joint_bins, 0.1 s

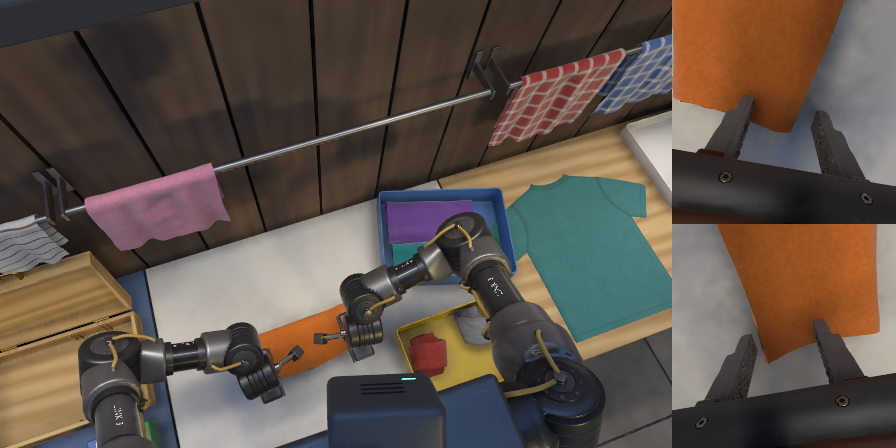R joints 57 15 -110 104 -64 -45 79, 338 -89 42, 12 6 -99, 99 7 13, 53. L joints 53 19 -110 107 -62 -50 85, 317 115 32, 14 -6 -99, -99 -7 -14, 54. Torso joints 882. Camera 109 27 1284, 39 -13 -91, -31 -95 0

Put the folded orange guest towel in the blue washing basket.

128 127 128 127 128 127 128 124 127 128 128 129 127 127 129 125 128
